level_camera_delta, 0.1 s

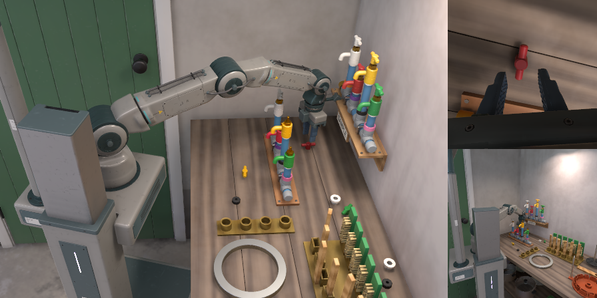R 317 1072 1356, 0 100 0, 38 0 -92, 36. Base. Camera 1898, 1 64 76, 100 -1 0

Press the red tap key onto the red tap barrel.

R501509501500504500500 B500500500
